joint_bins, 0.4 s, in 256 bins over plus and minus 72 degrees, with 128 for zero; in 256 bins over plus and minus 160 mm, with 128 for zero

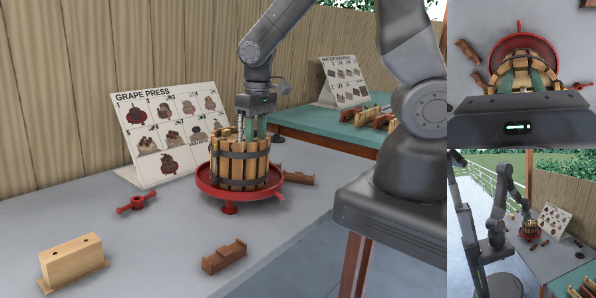R joints -28 29 111 0 40 29, 406 112 178, -1 0 -100, 1 100 0, 34. Torso joints 491. Base. Camera -105 741 440, 67 -67 -34, -70 -71 2

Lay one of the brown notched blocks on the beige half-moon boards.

130 116 125 128 143 131 79 128 128 128 128
